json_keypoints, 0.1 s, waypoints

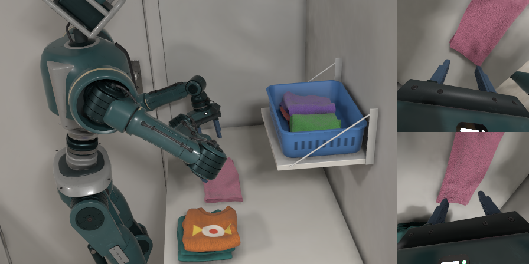R 369 -60 849, 42 -3 -91, 82 43 37, 70. L 428 138 856, 14 -17 -98, -98 -18 -11, 60. Base. Camera -25 -1564 1845, 20 85 -48, 96 -27 -8
{"right": {"points": [318.0, -56.9, 958.1, 331.9, -79.4, 832.7, 406.0, -41.2, 866.2]}, "left": {"points": [410.5, 158.3, 973.4, 389.0, 130.9, 851.8, 466.6, 145.5, 860.8]}, "base": [0.0, 0.0, 0.000]}

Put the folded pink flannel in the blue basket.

{"right": {"points": [335.8, -45.5, 959.0, 352.9, -77.9, 836.2, 416.1, -19.7, 862.6]}, "left": {"points": [441.6, 175.9, 976.6, 412.3, 136.2, 860.2, 488.0, 160.7, 860.0]}, "base": [0.5, -0.1, 0.000]}
